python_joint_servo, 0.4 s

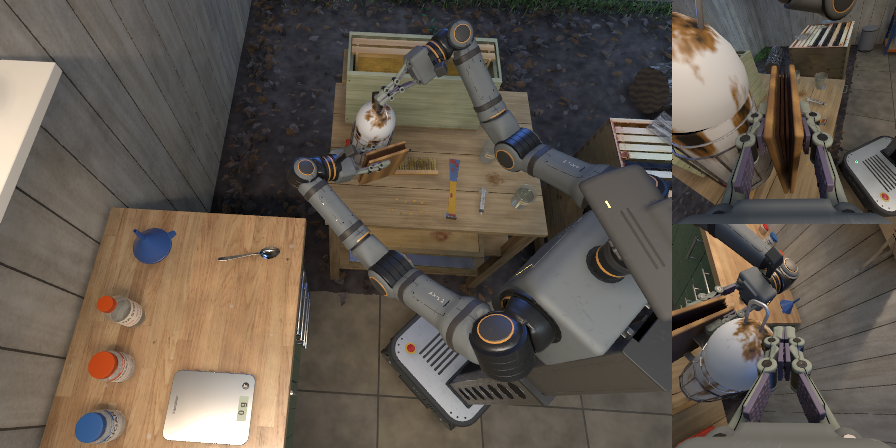R joints 57 5 68 75 -98 73, 647 -44 377, 11 94 -34, 65 19 73, 0. L joints 50 1 54 78 -111 -91, 578 13 245, -29 -91 -29, -92 34 -17, 30. Torso joints 817. Camera 208 504 1207, 29 -26 -92, -66 -75 0
right.servo_j([0.999, 0.092, 1.191, 1.307, -1.707, 1.282])
right.gripper.move(0.000)
left.servo_j([0.877, 0.010, 0.948, 1.354, -1.934, -1.589])
left.gripper.move(0.030)
torso.move(0.817)

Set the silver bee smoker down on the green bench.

right.servo_j([1.047, 0.100, 1.038, 1.295, -1.682, 1.176])
left.servo_j([0.869, 0.013, 0.961, 1.366, -1.931, -1.596])
left.gripper.move(0.021)
